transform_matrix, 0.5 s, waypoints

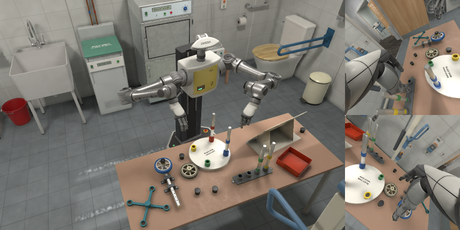R 404 -392 1049, 0 0 -100, 100 0 0, 104, tips 9 -10 133, 25 112 135, 7 113 135, -11 113 131. L 646 -76 1074, 1 -5 -100, -40 92 -5, 26, tips 14 -21 134, 17 -80 135, 7 -47 80, -11 -43 71. Base. Camera 1473 -1021 2207, -66 35 -66, 50 87 -3
right matrix: -0.001 1.000 -0.002 0.404 1.000 0.001 0.002 -0.392 0.002 -0.002 -1.000 1.049; gripper: 0.104; thumb: 0.009 -0.010 0.133; index: 0.025 0.112 0.135; middle: 0.007 0.113 0.135; ring: -0.011 0.113 0.131
left matrix: -0.917 -0.398 0.011 0.646 -0.398 0.916 -0.050 -0.076 0.010 -0.050 -0.999 1.074; gripper: 0.026; thumb: 0.014 -0.021 0.134; index: 0.017 -0.080 0.135; middle: 0.007 -0.047 0.080; ring: -0.011 -0.043 0.071
base: 0.000 0.000 0.000

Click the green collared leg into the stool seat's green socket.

right matrix: -0.001 1.000 -0.002 0.404 1.000 0.001 0.001 -0.392 0.001 -0.002 -1.000 1.049
left matrix: -0.675 -0.737 0.037 0.788 -0.738 0.674 -0.037 -0.043 0.002 -0.052 -0.999 1.065; ring: -0.011 -0.043 0.072
